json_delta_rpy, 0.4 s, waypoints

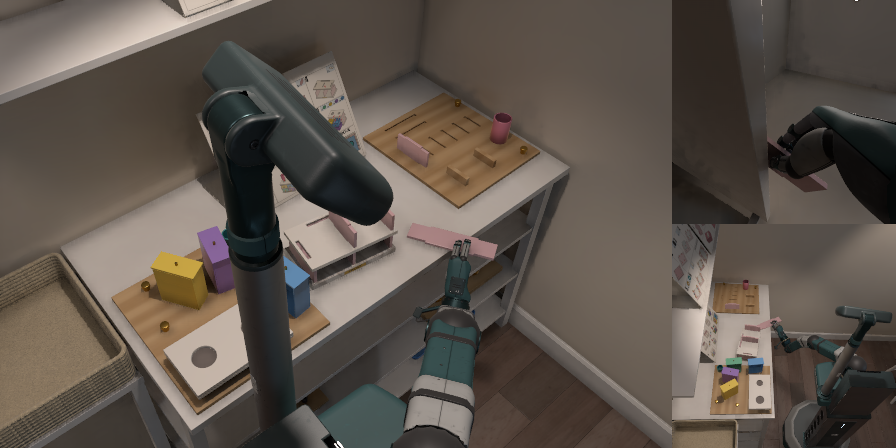R 629 444 790, 80 59 -10, 8 6 99, 2, tips 15 37 124, 22 54 125, 4 55 125. Base. Camera -251 -204 1980, 42 55 -73, 80 -61 0

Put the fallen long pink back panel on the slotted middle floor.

{"arm": {"position": {"x": 3.0, "y": 9.0, "z": 77.3}, "rotation": {"roll": -4.7, "pitch": 7.7, "yaw": 0.4}, "grip": 0.00, "thumb": {"thumb_x": 2.9, "thumb_y": 23.4, "thumb_z": -9.7}, "index": {"index_x": -1.6, "index_y": -14.2, "index_z": -6.0}, "middle": {"middle_x": 0.5, "middle_y": -7.9, "middle_z": -3.9}}}
